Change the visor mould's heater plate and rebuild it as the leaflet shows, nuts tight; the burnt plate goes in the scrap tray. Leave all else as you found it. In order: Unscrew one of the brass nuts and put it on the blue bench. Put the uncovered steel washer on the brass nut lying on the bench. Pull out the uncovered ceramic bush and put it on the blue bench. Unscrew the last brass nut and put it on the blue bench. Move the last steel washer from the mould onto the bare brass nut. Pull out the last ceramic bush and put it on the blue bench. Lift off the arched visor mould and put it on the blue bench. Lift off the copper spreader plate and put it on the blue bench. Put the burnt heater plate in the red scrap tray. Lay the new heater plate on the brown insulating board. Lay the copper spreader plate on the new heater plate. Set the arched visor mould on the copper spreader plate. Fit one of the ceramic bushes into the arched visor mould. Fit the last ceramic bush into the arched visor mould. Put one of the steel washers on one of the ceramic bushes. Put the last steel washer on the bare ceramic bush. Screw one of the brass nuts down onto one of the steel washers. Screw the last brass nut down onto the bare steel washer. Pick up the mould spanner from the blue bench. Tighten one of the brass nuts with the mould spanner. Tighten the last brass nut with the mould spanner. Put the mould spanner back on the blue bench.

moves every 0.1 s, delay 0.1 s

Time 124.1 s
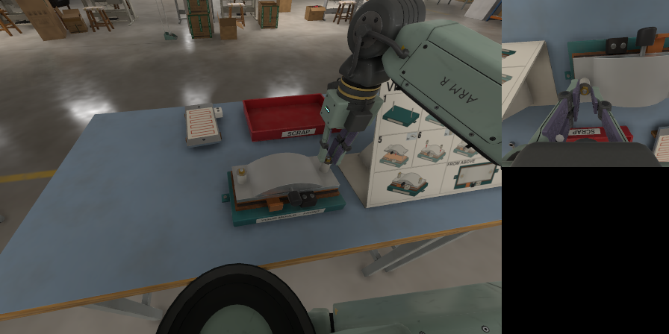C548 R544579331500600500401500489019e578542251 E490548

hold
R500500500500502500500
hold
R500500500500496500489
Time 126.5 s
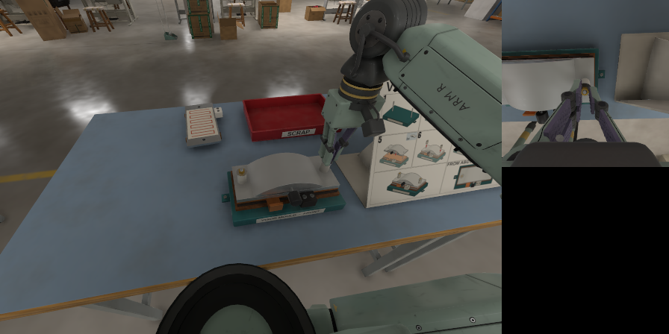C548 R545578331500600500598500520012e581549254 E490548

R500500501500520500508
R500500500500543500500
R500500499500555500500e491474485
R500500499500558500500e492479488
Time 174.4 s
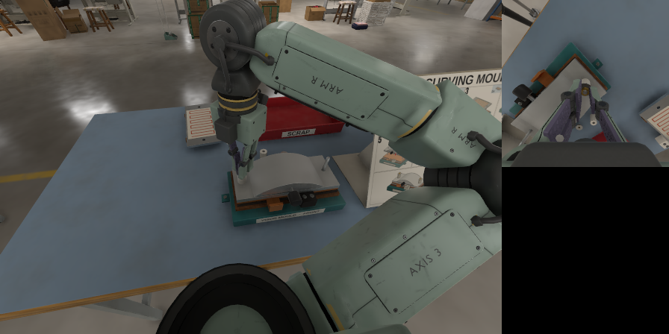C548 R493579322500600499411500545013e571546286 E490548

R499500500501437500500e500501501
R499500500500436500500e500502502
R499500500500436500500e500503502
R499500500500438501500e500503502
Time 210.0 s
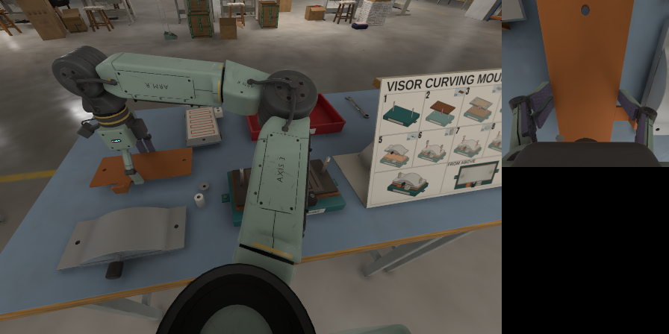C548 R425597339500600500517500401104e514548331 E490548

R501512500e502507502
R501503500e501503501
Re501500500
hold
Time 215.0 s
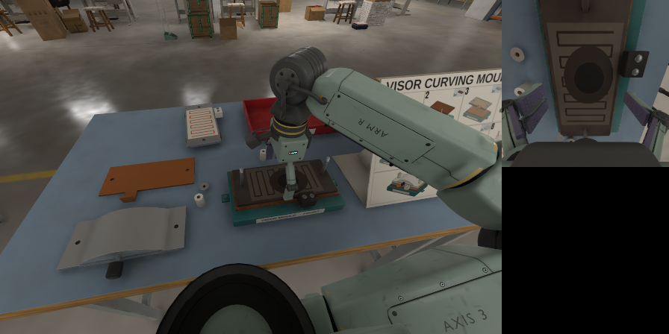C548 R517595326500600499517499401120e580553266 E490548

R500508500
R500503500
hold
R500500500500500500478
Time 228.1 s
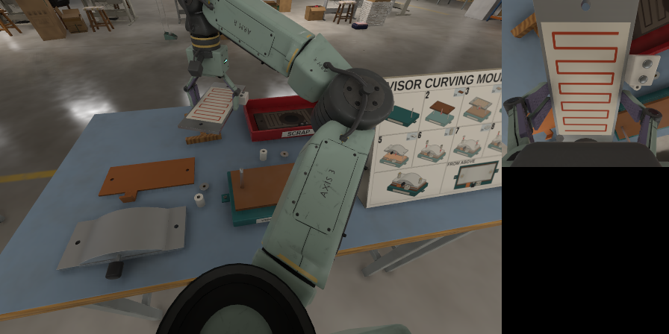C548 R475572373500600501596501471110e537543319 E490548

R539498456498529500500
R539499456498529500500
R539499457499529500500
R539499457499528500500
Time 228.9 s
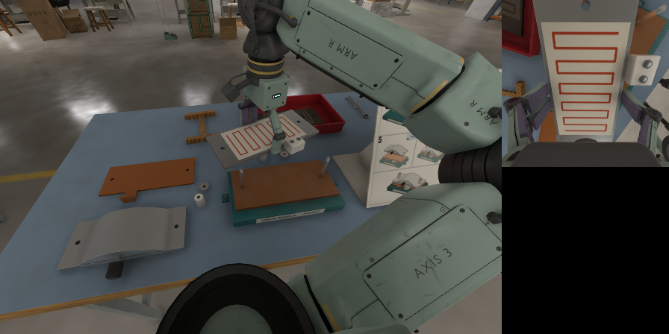C548 R506572338500600501544501410110e569539283 E490548

R529502468499521500500e516507459
R520508479499515500500
R511514488499508500500
R504515496499503500500
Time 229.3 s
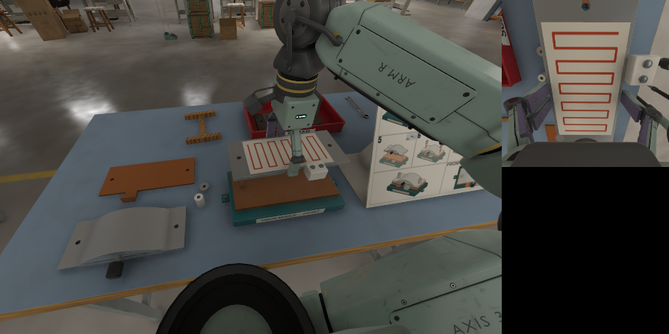C548 R516574327500600501520501402110e576542266 E490548

R501511499
R500505500
hold
hold
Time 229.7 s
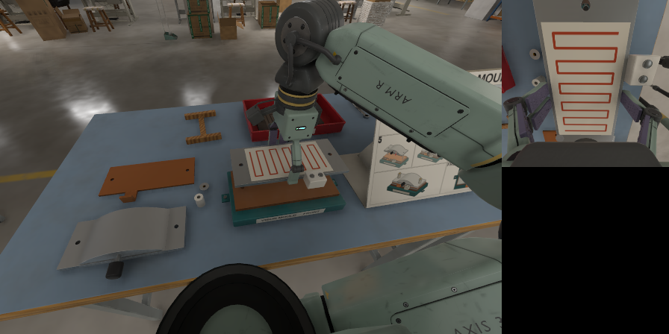C548 R517579326500600500517500401110e578544264 E490548

hold
R500499500
R500501500
R500505500
R500507499
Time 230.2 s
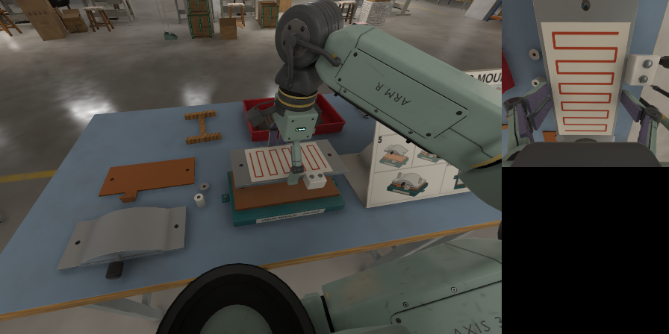C548 R517580326500600500517500401110e578545264 E490548

R500508500
R500507500
R500504500
hold
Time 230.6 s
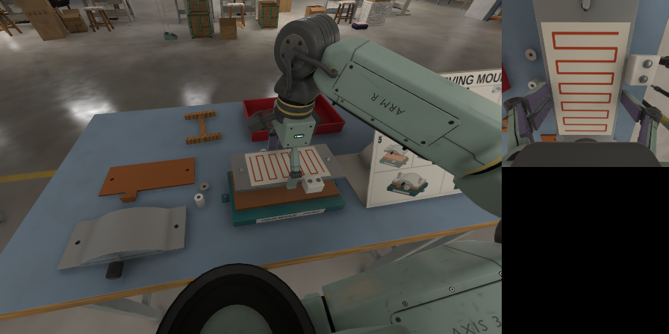C548 R517584326500600500517500401110e579547264 E490548

hold
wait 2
R500506500
R500515500
R500525500
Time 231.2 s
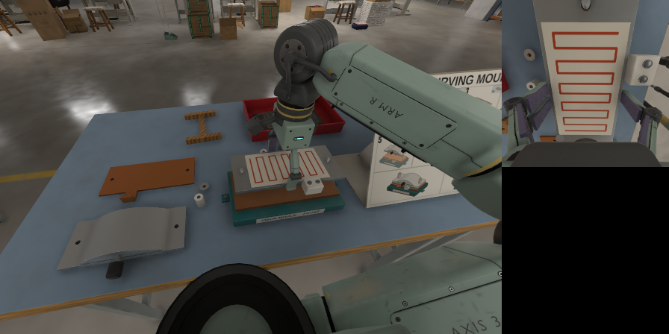C548 R517586326500600500517500401110e579547264 E490548

R500528500
R500525499
R500517499
R500507500e500500499
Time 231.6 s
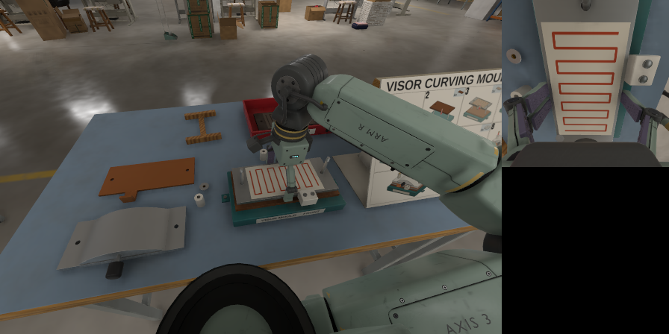C548 R517597326500600500517500402110e581553264 E490548

R500501500
hold
hold
R500500500500500500510
hold
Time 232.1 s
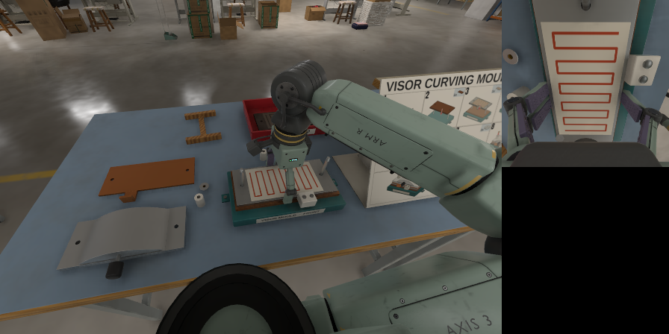C548 R517598326500600500517500402110e581553264 E490548

hold
hold
hold
hold
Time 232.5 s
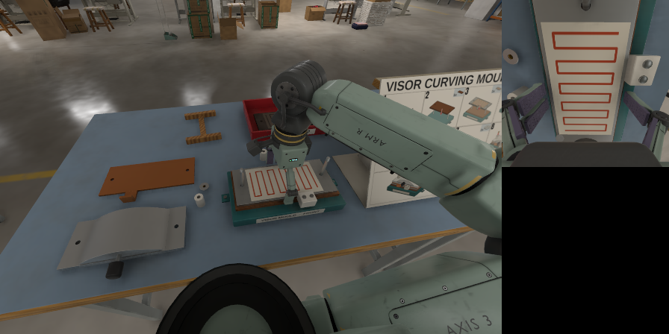C548 R517598326500600500517500402120e581553264 E490548

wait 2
R500493500
R499486500500500500496
R493478501
R483476501
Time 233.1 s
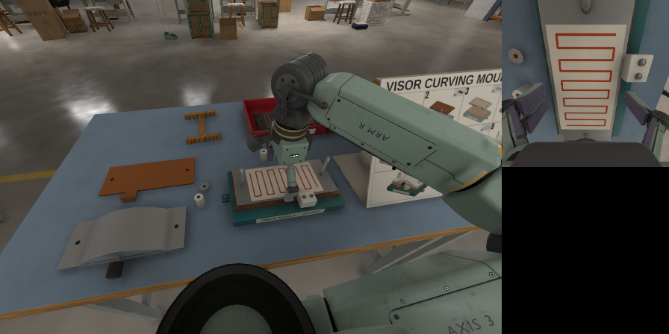C548 R517595326500600500517500401119e581552264 E490548

R468483503
R454493505
R445499506
R443500506e474486548
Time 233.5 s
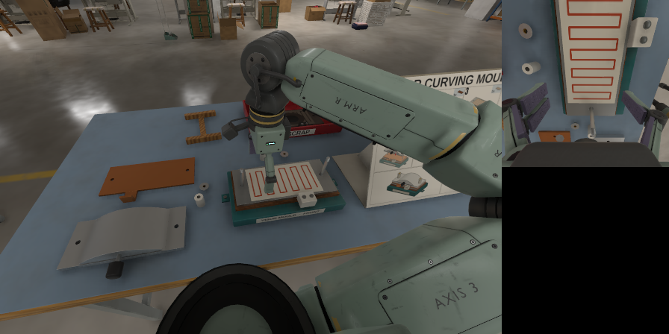C548 R503588328500600500517500402116e576544273 E490548

R444500505e472494551
R442500506e468502556
R442500506e464503554
R443500506e460500548
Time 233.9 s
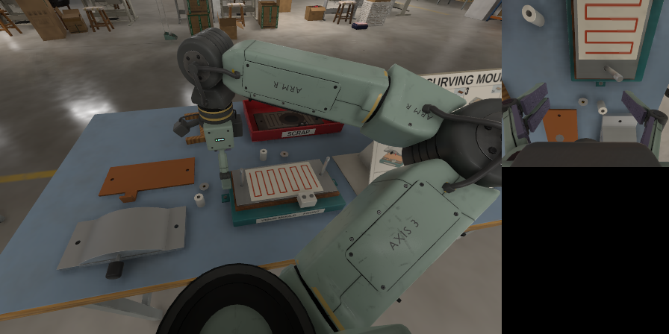C548 R482588330501600500517500401116e564540294 E490548

R443500506e456504548
R444500506500500501500e455503542
R443501506e451500537
R443500506e449505535
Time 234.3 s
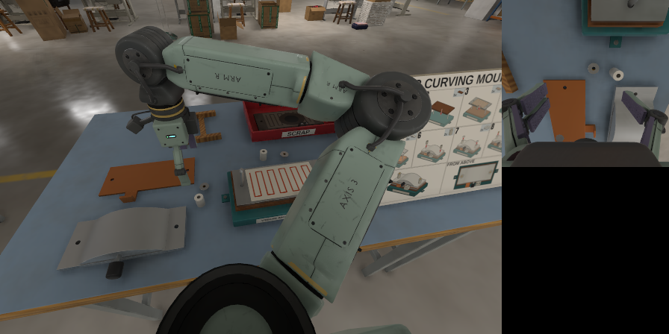C548 R456588332500600500517500401116e546541313 E490548

R443500506e447507531
R443501506e446503525
R444500507
R444500506
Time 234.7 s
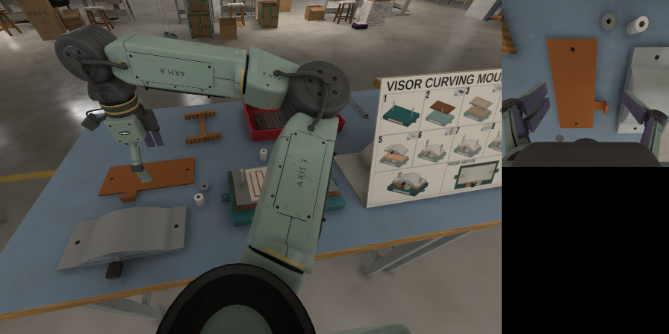C548 R433588335500600499517499401116e524542326 E490548

R450504506
R460509505
R475513504
R489516502
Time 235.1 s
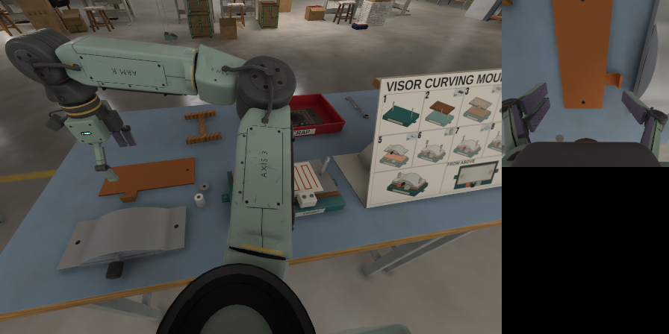C548 R413590336500600500517500401116e504542330 E490548

R498511501
R500505500500500500500
hold
hold
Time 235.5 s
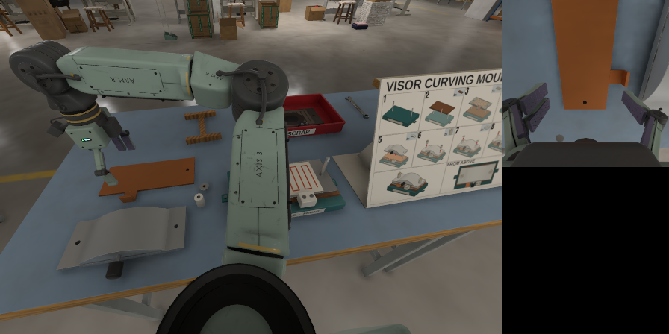C548 R412594337500600500517500401116e501544331 E490548

hold
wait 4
R506502501
R512506503
R523512505
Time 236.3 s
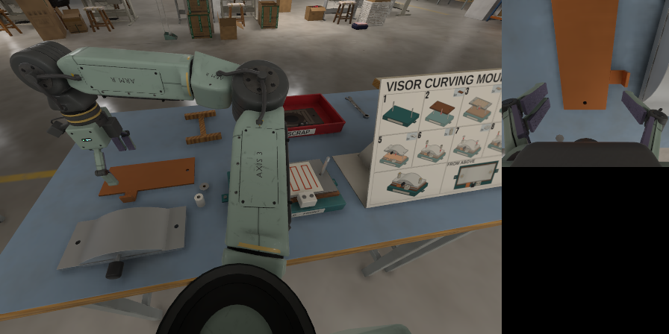C548 R412595337500600500517500401116e502544331 E490548

R530517506
R527520504
R518521503
R508519501
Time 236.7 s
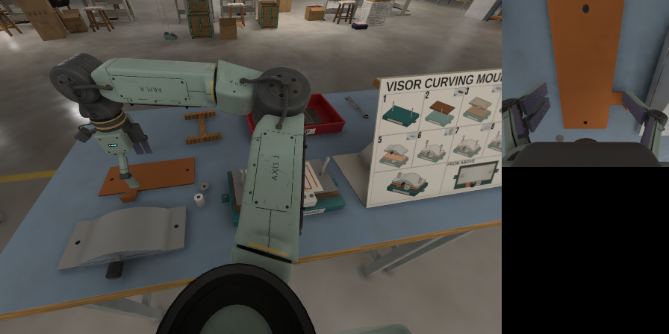C548 R421600339500600500517500401116e512547331 E490548

R502514501
R500507500
hold
hold
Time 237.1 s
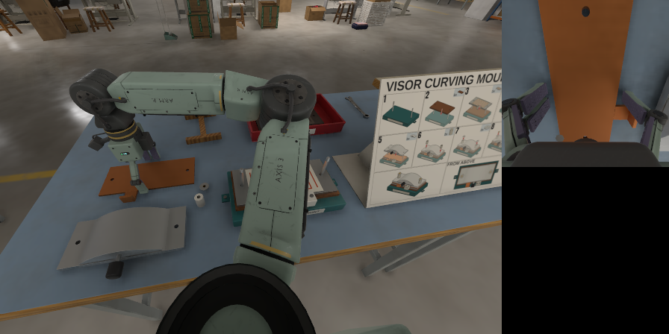C548 R425607339500600500517500401116e515550331 E490548

R500500500500500500476
hold
hold
hold
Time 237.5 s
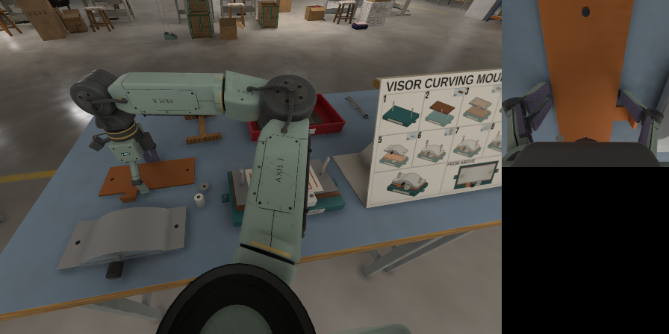C548 R425607339500600500517500401108e515550331 E490548

hold
hold
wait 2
R499497500
R500491500
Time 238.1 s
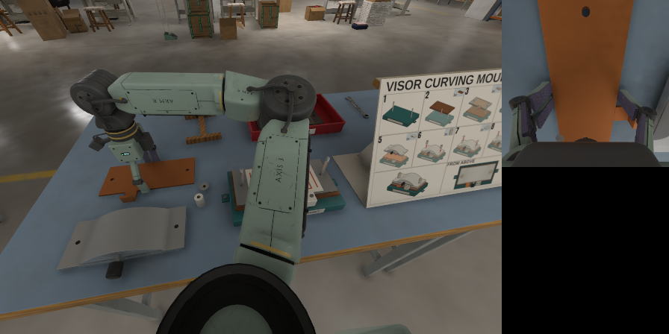C548 R425607339500600500517500401104e515550331 E490548

R501477500
R503460499
R509446498
R516439497
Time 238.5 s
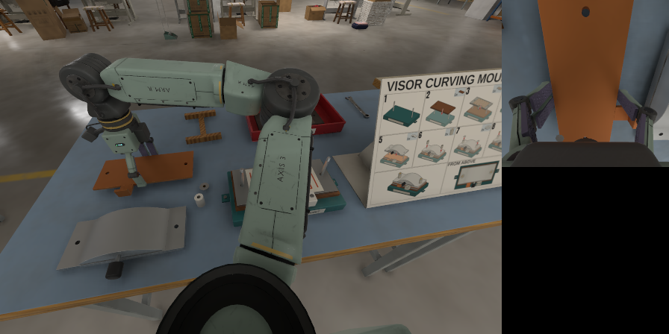C548 R425600339500600500517500401104e515546330 E490548

R526442497
R535450495
R545463494
R552472493
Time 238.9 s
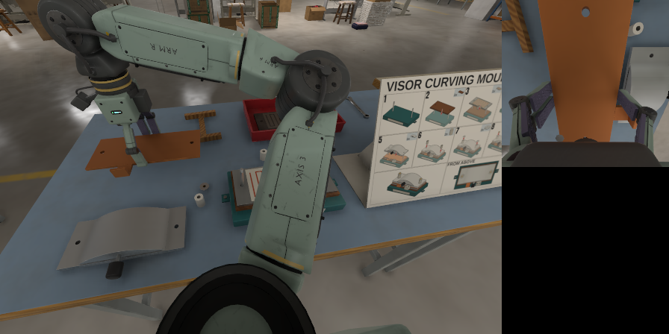C548 R437577338500600500517500402104e522538324 E490548

R556482492
R558489491
R559494491
R558496491
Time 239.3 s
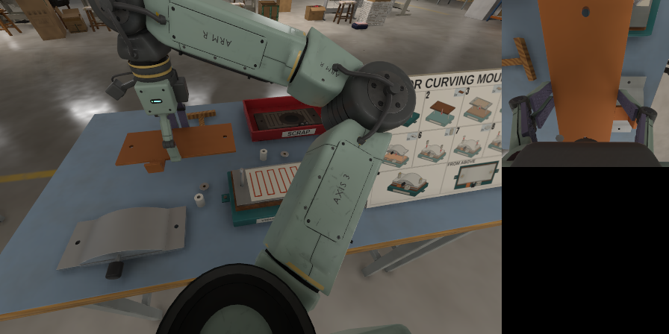C548 R460571334500600500517500402104e541539315 E490548

R559496492e545509464
R559496492e544503456
R558496491e540498450
R559497491e538498445
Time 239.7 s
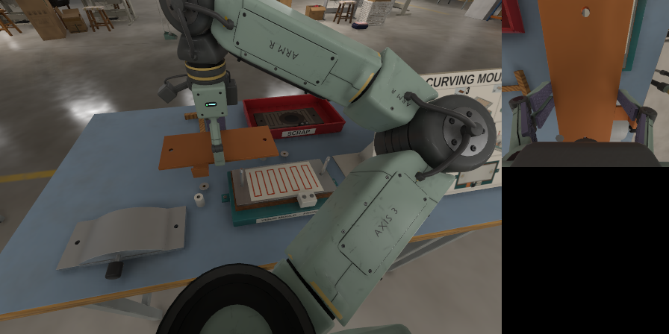C548 R480571332500600500518500402104e559543301 E490548

R558497492e532496442
R558496492e528501445
R552496492e520499450
R546498494e515500457
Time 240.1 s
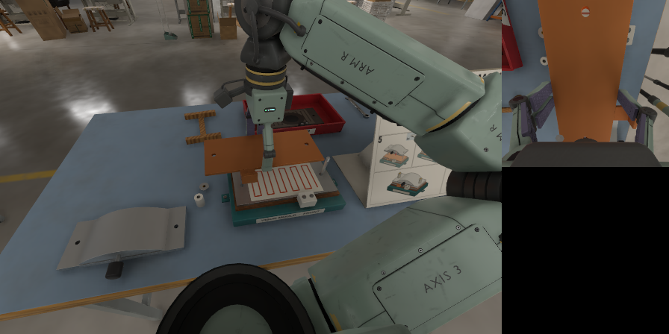C548 R506571328500600500518500402104e573543279 E490548

R532505496e512504469
R518512497e506502480
R506513499500500500500e502497485
R502508500e500494489
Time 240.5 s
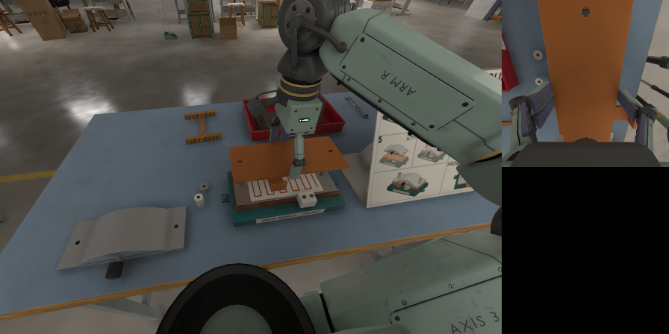C548 R518575326500600500517500402104e578545266 E490548

R500502500e500495494
Re499496498
hold
hold
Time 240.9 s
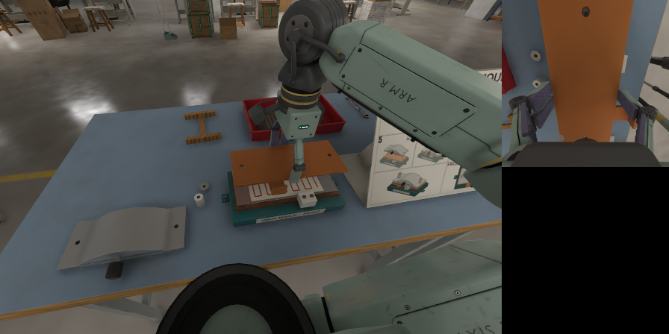C548 R518578326500600500517500402104e578544263 E490548

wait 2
R500497499
R500499499
R500502500
R500504500
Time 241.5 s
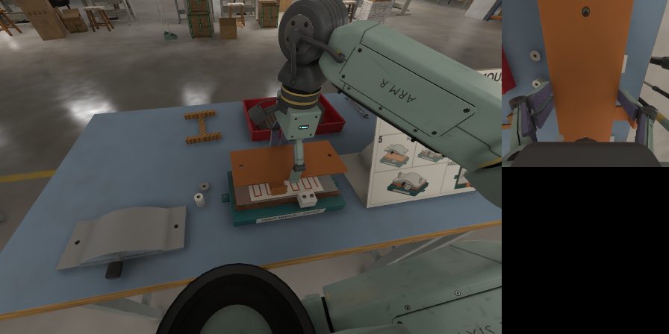C548 R518578326500600500517500402104e578544263 E490548

R500505500
R500504499
R500501499
hold
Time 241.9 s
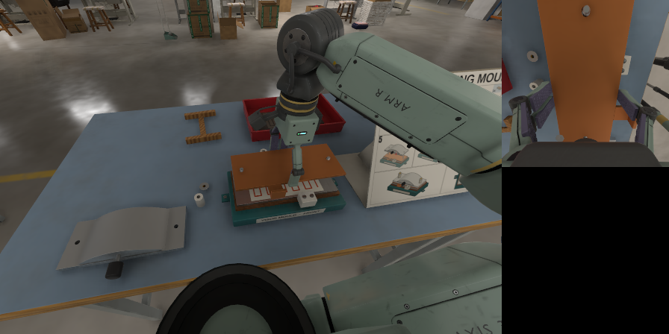C548 R518582326500600500517500402104e578545263 E490548

hold
hold
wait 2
R500492500
R500488500
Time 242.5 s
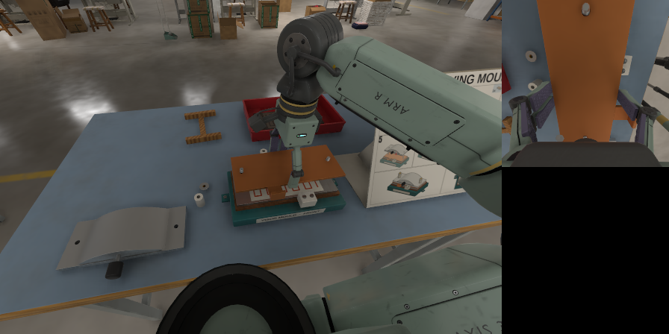C548 R518583326500600500517500402104e579546263 E490548

R500488500
hold
R500497500
R500500499
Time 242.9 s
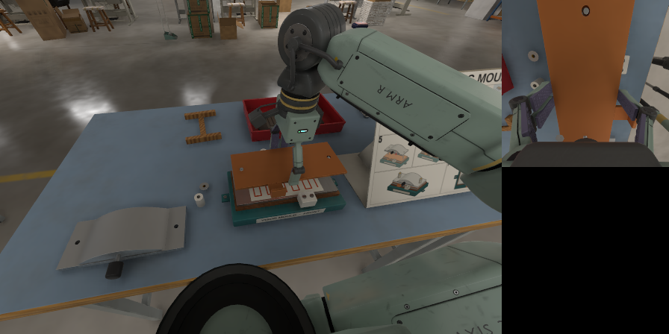C548 R518581326500600500517500402104e578545263 E490548

R500502499
R501503499
hold
hold
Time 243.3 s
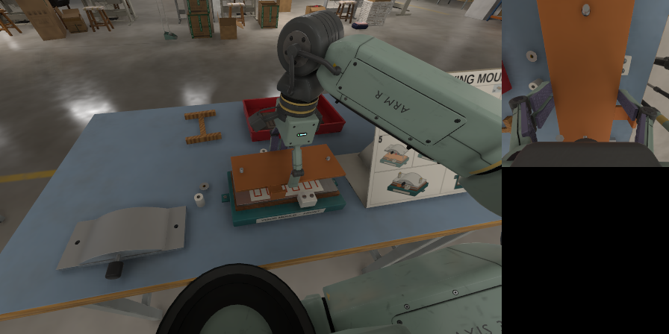C548 R519583326500600500517500402104e579546263 E490548

hold
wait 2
R499502500
R499510500
R500518500
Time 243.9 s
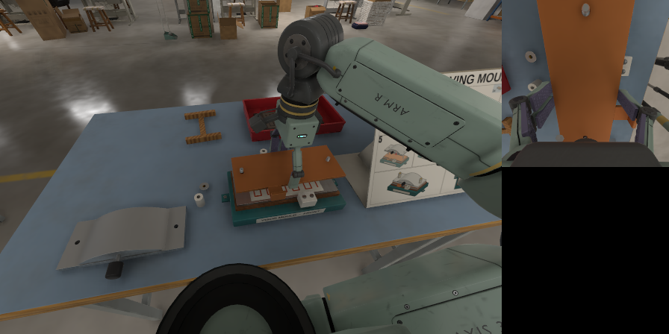C548 R519583326500600500517500402104e579546263 E490548

R500521500
R500517499
R500511499
hold
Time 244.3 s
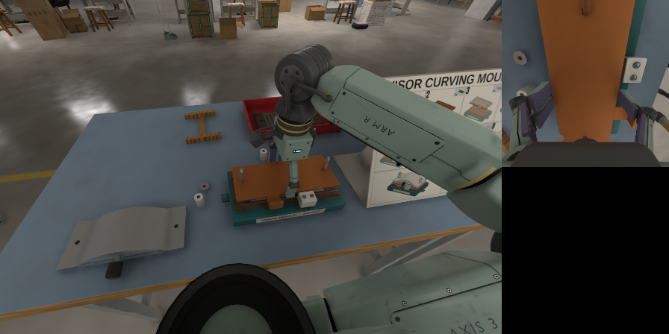C548 R518593326500600500517500402104e580551263 E490548

R500498500
hold
hold
R500501499500500499512
hold
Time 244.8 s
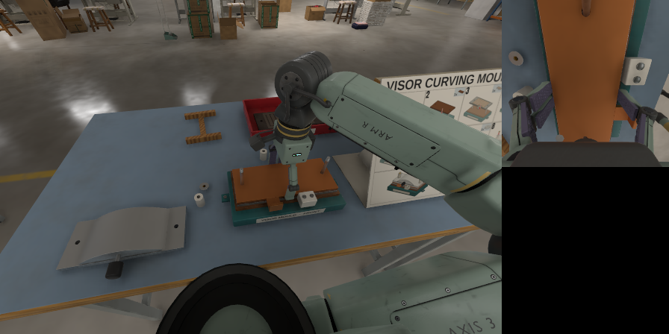C548 R518595326499600500517500402104e581552263 E490548

hold
hold
hold
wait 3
R500493500
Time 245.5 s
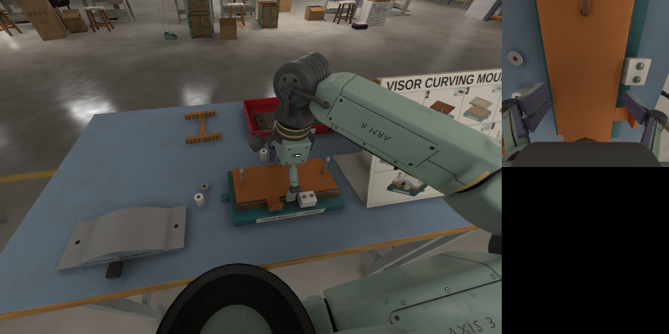C548 R518595326500600500517500402116e581552263 E490548

R500486500500500500487e497490499
R496480499
R489478497
R473485491
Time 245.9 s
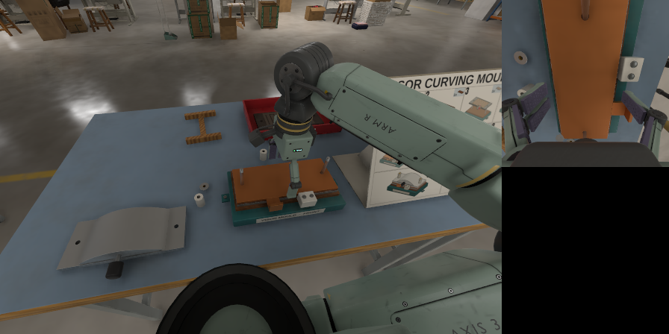C548 R518590326500600500517500402113e580549263 E490548

R457493486
R446499482
R442500481e484488537
R441500480e481495547
